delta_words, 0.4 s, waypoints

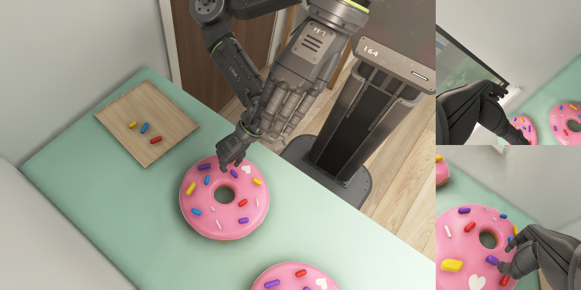R 40 794 380, 1 100 -2, -86 0 -52, 11, tips 13 22 104, 12 56 105, 5 36 56, -9 34 49, -19 34 45. L 90 358 272, 0 100 0, 63 0 77, 81, tips 13 10 103, 18 -89 104, 3 -90 105, -11 -90 102, -24 -88 86. Base. Camera 1683, 1 87 49, 100 -1 0

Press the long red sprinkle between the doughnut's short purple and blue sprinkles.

R left 80 up 9 away 53 tipnear 3 cw 33 tipright 1 open 1t500499500i500501500m500500505r500501503l500500503 L right 0 tipaway 0 B500500500
